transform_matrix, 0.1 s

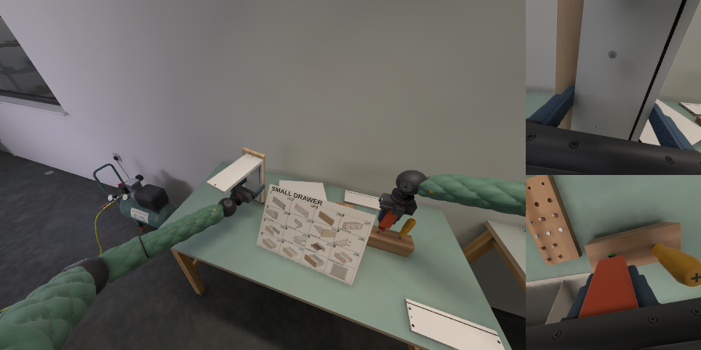R 642 -530 166, 1 -1 -100, -36 -93 0, 42. L 892 39 155, 82 -58 0, -58 -82 0, 100. Base. Camera 151 -5 802, 78 0 -62, 0 -100 0
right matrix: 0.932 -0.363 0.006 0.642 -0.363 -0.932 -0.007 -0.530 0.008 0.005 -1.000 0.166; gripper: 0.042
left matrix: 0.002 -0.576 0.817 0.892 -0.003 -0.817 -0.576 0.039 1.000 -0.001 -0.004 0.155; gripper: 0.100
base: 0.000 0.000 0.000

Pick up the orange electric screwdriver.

right matrix: 0.932 -0.363 0.006 0.641 -0.363 -0.932 -0.007 -0.529 0.009 0.005 -1.000 0.194; gripper: 0.032
left matrix: 0.001 -0.576 0.817 0.892 -0.004 -0.817 -0.576 0.039 1.000 -0.003 -0.003 0.156; gripper: 0.090
